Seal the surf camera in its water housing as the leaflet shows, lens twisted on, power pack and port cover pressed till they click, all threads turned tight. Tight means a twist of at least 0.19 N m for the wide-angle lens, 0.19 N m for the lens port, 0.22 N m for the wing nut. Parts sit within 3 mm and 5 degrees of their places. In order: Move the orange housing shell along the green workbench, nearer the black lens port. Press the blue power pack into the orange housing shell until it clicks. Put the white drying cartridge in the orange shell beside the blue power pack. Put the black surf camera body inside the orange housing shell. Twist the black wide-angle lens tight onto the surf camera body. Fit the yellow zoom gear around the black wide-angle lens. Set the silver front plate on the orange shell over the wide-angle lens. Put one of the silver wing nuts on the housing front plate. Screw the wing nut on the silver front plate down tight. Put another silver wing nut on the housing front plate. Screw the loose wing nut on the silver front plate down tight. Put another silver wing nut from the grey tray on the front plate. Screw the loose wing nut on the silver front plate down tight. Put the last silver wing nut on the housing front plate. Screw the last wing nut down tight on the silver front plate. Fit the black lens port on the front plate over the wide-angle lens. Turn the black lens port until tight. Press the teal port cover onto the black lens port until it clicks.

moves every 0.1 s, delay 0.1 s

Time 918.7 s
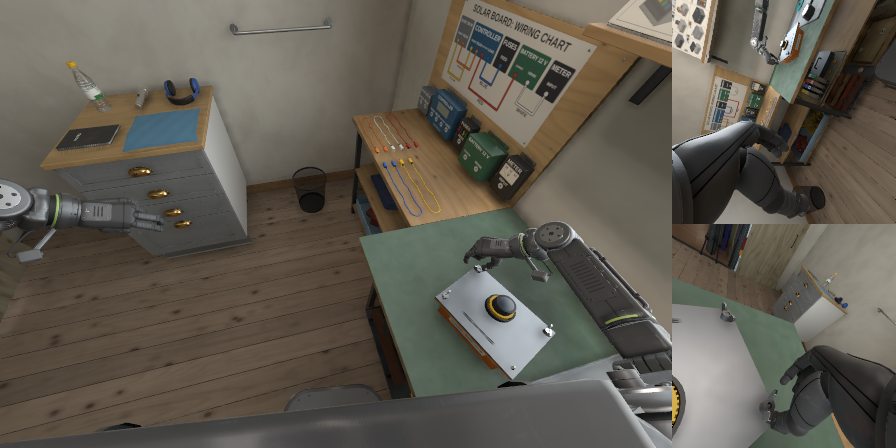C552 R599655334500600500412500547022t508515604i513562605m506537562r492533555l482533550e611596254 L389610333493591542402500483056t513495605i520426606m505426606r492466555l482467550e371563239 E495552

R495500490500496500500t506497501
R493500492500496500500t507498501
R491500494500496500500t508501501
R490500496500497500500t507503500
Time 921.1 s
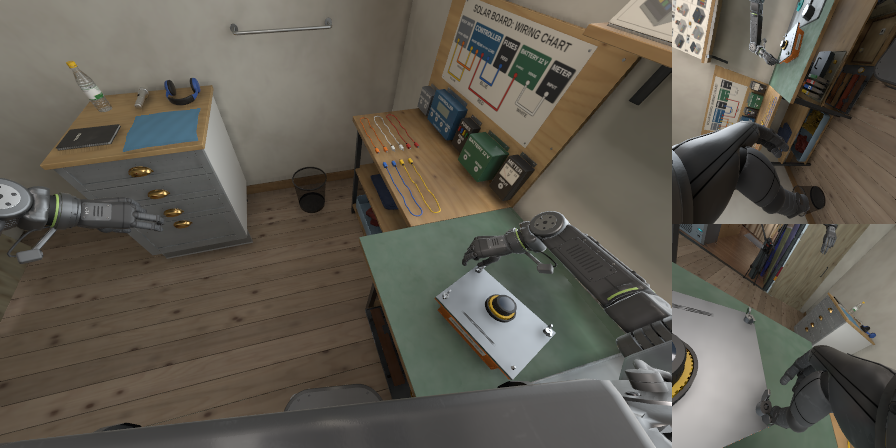C552 R598655334500600500402500520017t507520604i513562605m506537562r492533555l482533550e613589263 L389610333493591542402500483056t513495605i520426606m505426606r492466555l482467550e371563240 E495552

R501500489t505495501
R503500492500500500500t506500501i500494500
R505499496t506503500i500496500
R507499498t505508499i500495499m500500499r500500499
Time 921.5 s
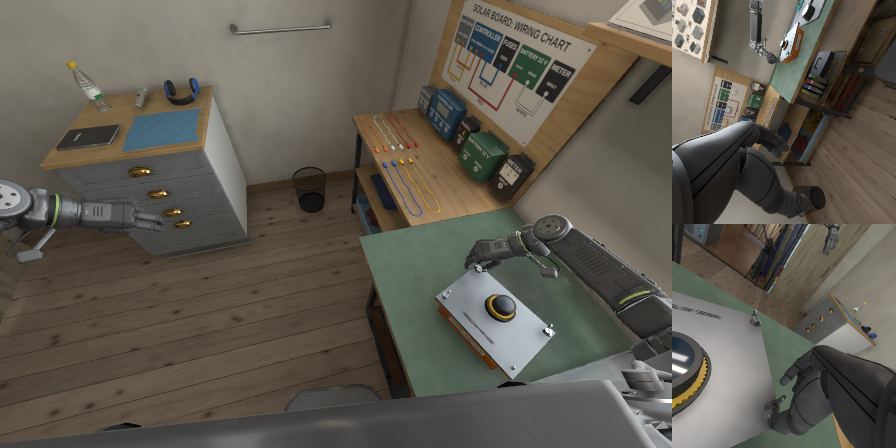C552 R599656332500600500402500520020t508515604i513560605m506537562r492533555l482533550e615587261 L389610333493591542402500483056t513495605i520426606m505426606r492466555l482467550e371563239 E495552

R507499498t505513498i501492498m500500497r500500498l500500498
R506500497500503500500t504514498i501490498r500500497
R505500497500507500500m500500497l501500498
R503499497500512500500t504509498i501494499m500500497r500500498l501500498
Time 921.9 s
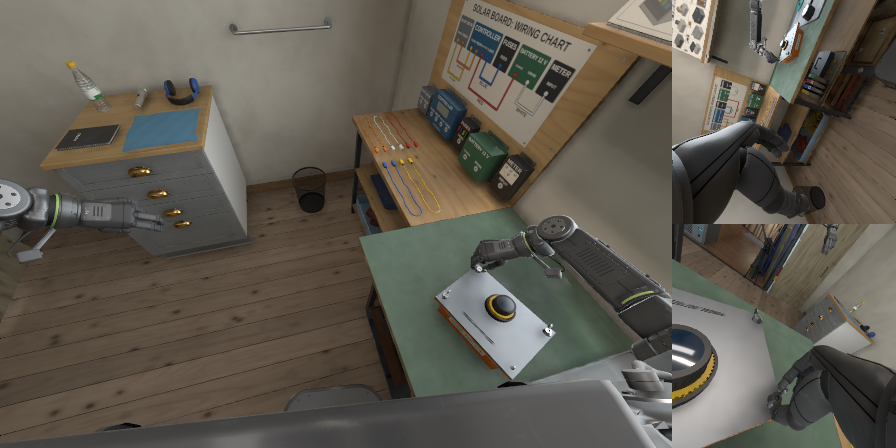C552 R601656332500600500402500521006t510525603i514551603m506537560r492533553l482533548e615587261 L389610333493591542402500483056t513495605i520426606m505426606r492466555l482467550e371563239 E495552

R501499498500517500500t503506499r500500498
R500499498500521500500t503503500i500498500m500500497r500500498l500500498
R500499498500522500500t503503500
R500499498500522500500t503504500i500497500r499501499l500501499
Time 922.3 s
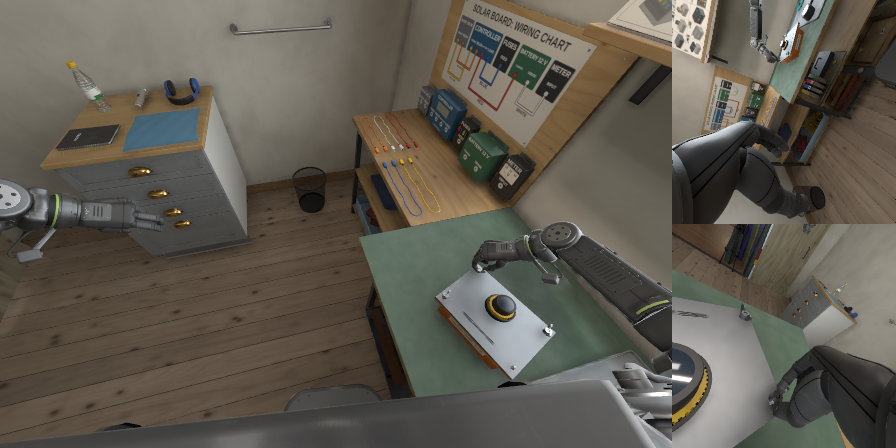C552 R602656332500600500409500542004t510527603i514551604m506537556r492533551l483533546e617585257 L389610333493591542402500483056t513495605i520426606m505426606r492466555l482467550e371563240 E495552

R500500498500522500500t503505499i500496499
R500500498500522500500
R500500498500522500500t502506499i500495499m500500501r500501500
R500500498500522500500
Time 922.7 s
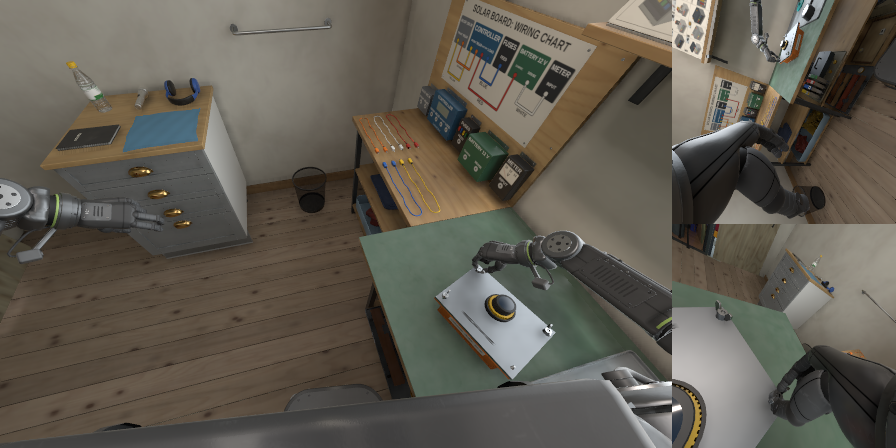C552 R602656332500600500422500562003t511528604i513551604m506537555r492534550l482534545e620581252 L389610333493591542402500483056t513495605i520426606m505426606r492466555l482467550e371563240 E495552

R500500499500522500500t503505499r500501499
R500500499500522500500m500500499l500500499e507481498
R500500499500522500500t503503499i501497499
R501500499500522500500t502502500i500498500m499500500
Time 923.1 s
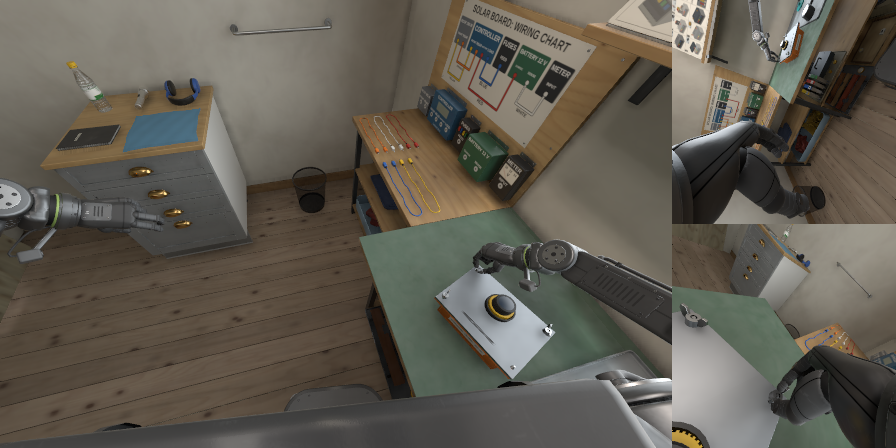C552 R602656332500600499445501583003t510528604i513551605m506537556r492535549l482534545e623576250 L389610333493591542402500483056t513495605i520426606m505426606r492466555l482467550e371563240 E495552

R500500498501521500500t502501500i500499500m500500502r500500501l500500501
R500500498501521500500t502501500r500499502l500500502
R500500498500521501500t503500500i499500500m500500503r500499503l500499502
R500500499500522501500l501499502
